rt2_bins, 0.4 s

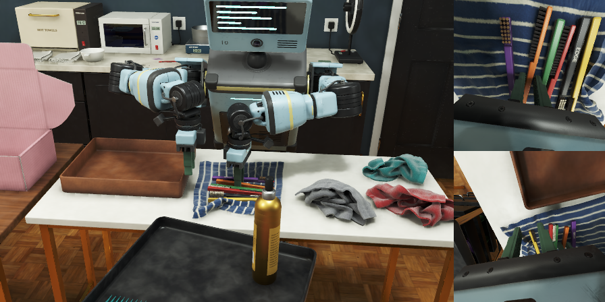R 584 -165 904, 1 1 -100, -100 0 -1, 31. L 495 -33 816, 1 1 -100, 98 -19 0, 17. Base. Camera 1674 38 1477, -90 -8 -43, -9 100 1

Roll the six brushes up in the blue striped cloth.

0 128 128 128 128 128 128 183 128 128 128 128 128 128 227 128 128 128
